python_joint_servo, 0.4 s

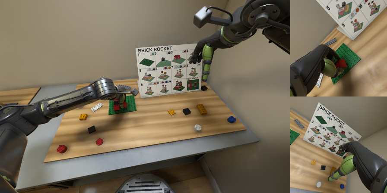R joints 108 54 -72 116 -99 97 -120, 446 -210 311, 0 0 -100, 100 0 0, 96, tips 15 -12 123, 21 106 124, 4 106 125, -13 107 122, -28 104 102. L joints 69 38 -74 114 42 -84 67, 494 104 69, -1 0 -100, -100 8 1, 14, tips 13 -26 124, 16 -65 125, 7 -44 69, -10 -41 61, -21 -40 55. Torso joints 305. Base. Head -2 46. Camera 103 -3 525, 69 -2 -72, -3 -100 0
right.servo_j([1.890, 0.947, -1.254, 2.027, -1.720, 1.696, -2.100])
right.gripper.move(0.096)
right.move_thumb(0.015, -0.012, 0.123)
right.move_index(0.021, 0.106, 0.124)
right.move_middle(0.004, 0.106, 0.125)
right.move_ring(-0.013, 0.107, 0.122)
right.move_little(-0.028, 0.104, 0.102)
left.servo_j([1.207, 0.665, -1.292, 1.991, 0.741, -1.470, 1.170])
left.gripper.move(0.014)
left.move_thumb(0.013, -0.026, 0.124)
left.move_index(0.016, -0.065, 0.125)
left.move_middle(0.007, -0.044, 0.069)
left.move_ring(-0.010, -0.041, 0.061)
left.move_little(-0.021, -0.040, 0.055)
torso.move(0.305)
base.move(0.000, 0.000, 0.000)
head.move(-0.034, 0.801)

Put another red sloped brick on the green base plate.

right.servo_j([1.890, 0.948, -1.253, 2.029, -1.719, 1.697, -2.099])
left.servo_j([1.192, 0.583, -1.294, 1.836, 0.650, -1.541, 1.299])
left.gripper.move(0.000)
left.move_thumb(0.020, -0.062, 0.109)
left.move_index(0.021, -0.031, 0.109)
left.move_middle(0.007, -0.044, 0.065)
left.move_ring(-0.010, -0.042, 0.057)
left.move_little(-0.021, -0.040, 0.052)
